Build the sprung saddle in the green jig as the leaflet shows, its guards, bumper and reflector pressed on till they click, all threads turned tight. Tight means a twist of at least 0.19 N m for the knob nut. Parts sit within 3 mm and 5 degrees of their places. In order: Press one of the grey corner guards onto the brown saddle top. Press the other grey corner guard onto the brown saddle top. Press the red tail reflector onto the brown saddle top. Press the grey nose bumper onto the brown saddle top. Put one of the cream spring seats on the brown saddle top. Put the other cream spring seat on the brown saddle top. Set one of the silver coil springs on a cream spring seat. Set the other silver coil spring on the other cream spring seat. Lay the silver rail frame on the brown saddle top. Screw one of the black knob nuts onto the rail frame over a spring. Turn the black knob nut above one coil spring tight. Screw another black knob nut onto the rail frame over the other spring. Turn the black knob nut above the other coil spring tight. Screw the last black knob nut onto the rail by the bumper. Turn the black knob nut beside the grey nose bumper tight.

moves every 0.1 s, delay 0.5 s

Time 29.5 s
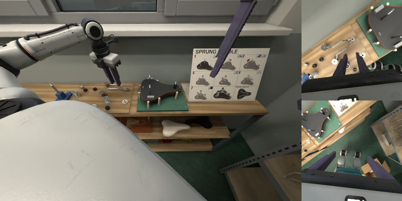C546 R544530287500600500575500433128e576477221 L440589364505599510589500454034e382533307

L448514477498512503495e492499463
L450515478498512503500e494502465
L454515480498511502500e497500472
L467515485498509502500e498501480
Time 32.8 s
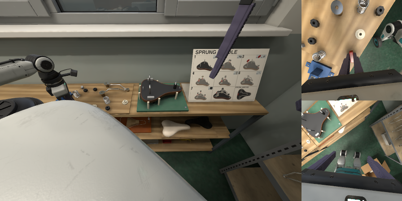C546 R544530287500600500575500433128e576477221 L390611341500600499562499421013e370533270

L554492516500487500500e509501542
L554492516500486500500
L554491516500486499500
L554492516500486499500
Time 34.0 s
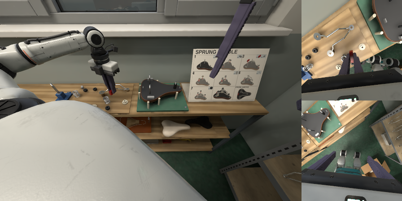C546 R544530287500600500575500433128e576477221 L448592359499600499594500467013e390533318

L532505510501489499500e528500514
L517510505500493500500e513502506
L506508502500497499500
hold
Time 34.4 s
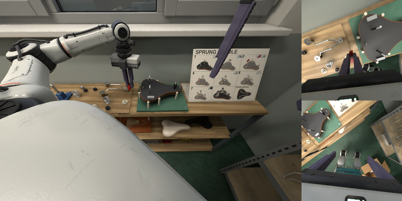C546 R544530287500600500575500433128e576477221 L472589366499600499599500488013e409535333

hold
hold
hold
hold
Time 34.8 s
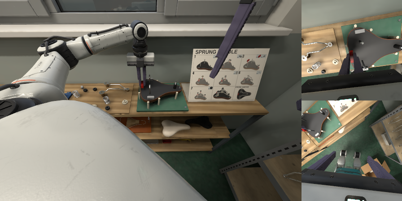C546 R544530287500600500575500433128e576477221 L485592369500600499600500502013e418535338

hold
L499501500
L499503501501499501500
L499507501
L500509500
L500511500
L500511500
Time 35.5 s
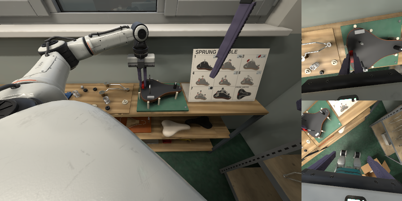C546 R544530287500600500575500433128e576477221 L484592370500600500600500502013e417535337

L500511500
L499514500
L500514500
L499513500
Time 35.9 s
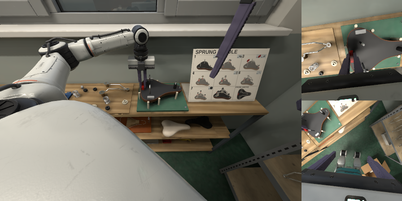C546 R544530287500600500575500433128e576477221 L484596370499600500600501503013e417536337

L499509500
L499504500
L499500500
L500496500
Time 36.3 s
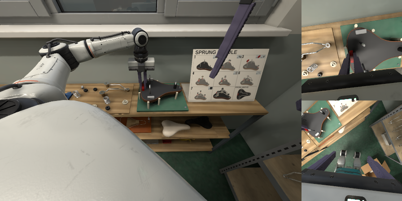C546 R544530288500600500575500433128e576477221 L484597370500600500600500503013e417537338

L500495500
hold
hold
hold
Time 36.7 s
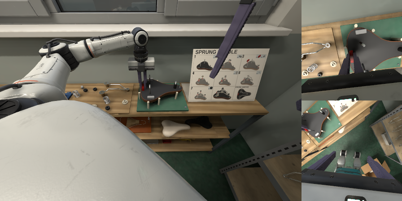C546 R544530287500600500575500433128e576477221 L484596370500600500600500503013e417537337

L500500500
L500501500500500499511
L500501499
hold
hold
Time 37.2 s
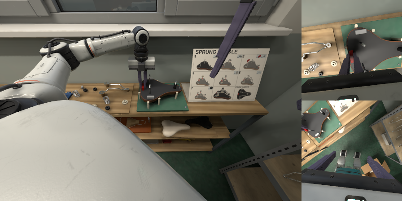C546 R544530287500600500575500433128e576477221 L484595370499600500600501503013e418536337

L500500500
hold
hold
L500492500
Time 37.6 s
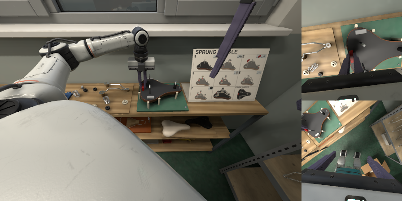C546 R544530287500600500575500433128e576477221 L484596370499600500600501503024e417537337

L499481500
L490471502501497500500
L477467505502495500500
L461482507503493500500
L449501509503493501500
L443510510503493501500
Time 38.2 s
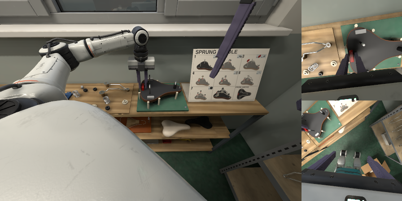C546 R544530287500600500575500433128e576477221 L484592370500600500600500503024e417536337

L442512510503493500500
L442512510503493501500
L443512510503493501500
L443512510503493501500
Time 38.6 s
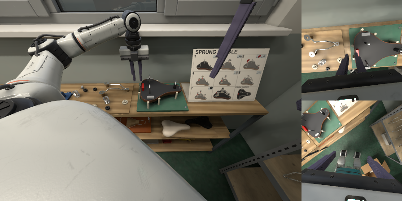C546 R544530287500600500575500433128e576477221 L471583372499600504599500511024e406534332

L443512510503493501500e478500475
L443513510503493502500e482501478
L443512510503493502500e485500479
L443512510503493501500e487499480
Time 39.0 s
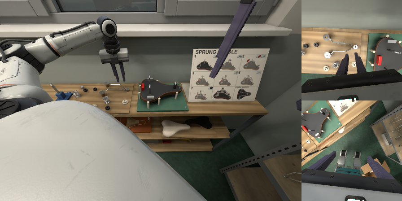C546 R544530287500600500575500433128e576477221 L442589377498600509597500523024e391533319

L443512510503493501500
L443512510503493502500
L444512510503493502500
L445513510503493502500
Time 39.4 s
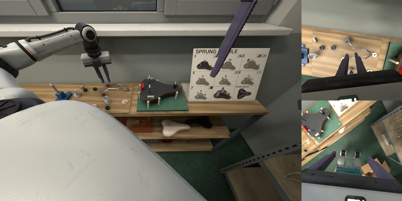C546 R544530287500600500575500434128e576477221 L420594381495599513595500532024e382533308

L450513509504493502500
L465514506503495502500
L480512504502497502500
L492507502
